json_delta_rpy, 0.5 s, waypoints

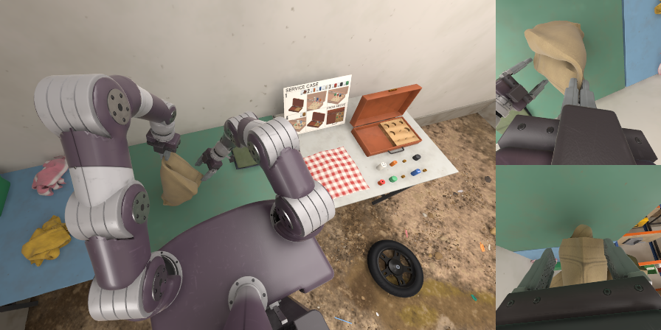R 466 17 174, -2 71 -70, -100 -3 -1, 78. L 464 111 392, 4 30 -95, 55 79 27, 7. Base. Camera 3 -26 1024, 42 -18 -89, -40 -92 0

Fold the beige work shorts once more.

{"right": {"position": {"x": -3.2, "y": 17.4, "z": -15.7}, "rotation": {"roll": 0.2, "pitch": -0.3, "yaw": -0.8}, "grip": 0.79}, "left": {"position": {"x": 0.6, "y": -1.1, "z": 0.0}, "rotation": {"roll": 0.1, "pitch": 0.1, "yaw": -0.1}, "grip": 0.06}, "base": {"forward": 0.0, "left": 0.2, "turn_left": 0.0}}
